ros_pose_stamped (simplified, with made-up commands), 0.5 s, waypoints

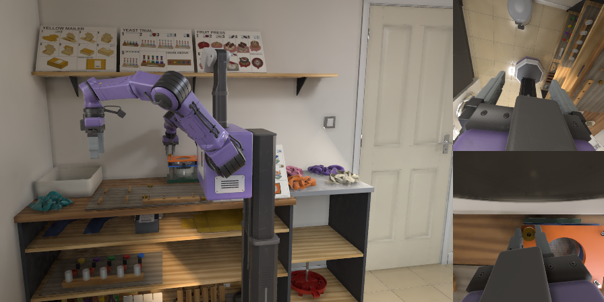R 233 -889 1017, 6 -34 -94, -98 -17 0, 28. L 499 97 1208, 0 0 -100, 0 -100 0, 94. Base. Camera 273 1319 1417, -18 -97 -17, -98 18 0
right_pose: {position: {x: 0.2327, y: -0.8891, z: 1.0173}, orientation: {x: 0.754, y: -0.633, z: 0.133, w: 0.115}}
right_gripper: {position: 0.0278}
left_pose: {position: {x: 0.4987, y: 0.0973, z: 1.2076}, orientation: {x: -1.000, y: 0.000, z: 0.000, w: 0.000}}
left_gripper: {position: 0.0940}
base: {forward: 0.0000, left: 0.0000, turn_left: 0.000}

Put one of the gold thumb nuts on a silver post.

right_pose: {position: {x: 0.2329, y: -0.8888, z: 1.0169}, orientation: {x: 0.829, y: -0.531, z: 0.146, w: 0.097}}
right_gripper: {position: 0.0428}
left_pose: {position: {x: 0.4995, y: 0.0978, z: 1.2078}, orientation: {x: -1.000, y: 0.000, z: 0.000, w: 0.000}}
base: {forward: 0.0003, left: 0.0000, turn_left: -0.001}
